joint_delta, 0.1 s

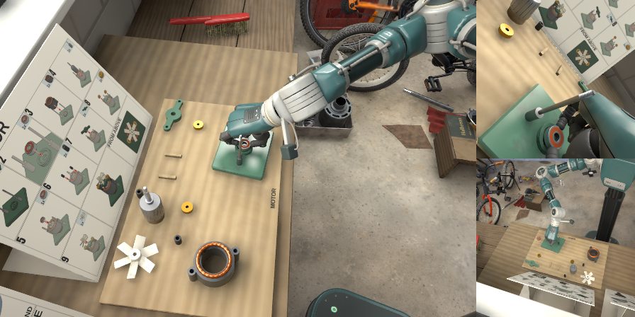R joints 50 59 -74 112 29 -59 45, 523 -202 36, 6 -20 -98, 96 29 0, 14, tips 17 26 107, 17 66 108, 6 45 63, -11 42 56, -22 41 51. Torso joints 765. Camera 365 280 721, 19 -53 -83, -93 -37 3

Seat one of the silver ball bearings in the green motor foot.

R496499499498495503502486t500502498i501493497m500500500r500500500l501499501
